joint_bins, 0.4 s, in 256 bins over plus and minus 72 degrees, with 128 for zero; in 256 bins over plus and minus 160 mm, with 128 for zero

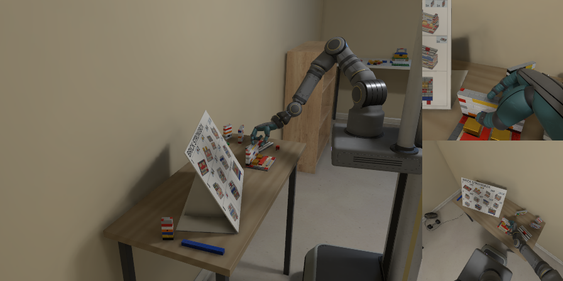R joints 62 53 50 130 -39 -22 29, 475 64 90, 14 69 -71, 99 -17 3, 16, tips 13 18 104, 14 58 105, 5 36 62. Torso joints 570. Base. Camera 224 1447 654, 29 -88 -37, -95 -30 -3

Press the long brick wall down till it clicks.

126 131 126 126 128 127 127 53 128 128 128 127 129 128 128 128 128 127 128 128 128
